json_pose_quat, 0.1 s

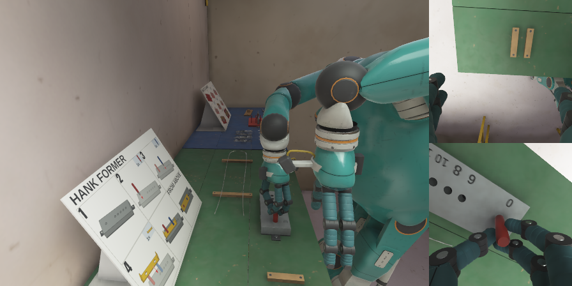R 346 256 67, -3 6 -100, -58 81 7, 0, tips 0 -11 144, 12 13 146, -12 -2 144. L 284 509 203, -1 0 -100, 0 -100 0, 126, tips 0 75 145, 12 -74 147, -12 -74 147. Base. Camera 410 913 494, 14 -93 -33, -99 -14 -3
{"right": {"position": [0.346, 0.256, 0.067], "rotation": [0.007, 0.303, -0.952, -0.034], "gripper": 0.000, "thumb": [0.000, -0.011, 0.144], "index": [0.012, 0.013, 0.146], "middle": [-0.012, -0.002, 0.144]}, "left": {"position": [0.284, 0.509, 0.203], "rotation": [0.002, -1.000, -0.001, 0.004], "gripper": 0.126, "thumb": [0.000, 0.075, 0.145], "index": [0.012, -0.074, 0.147], "middle": [-0.012, -0.074, 0.147]}, "base": [0.000, 0.000, 0.000]}

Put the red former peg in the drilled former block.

{"right": {"position": [0.346, 0.256, 0.066], "gripper": 0.005, "thumb": [0.000, -0.014, 0.144], "index": [0.012, 0.017, 0.146], "middle": [-0.012, 0.002, 0.144]}}
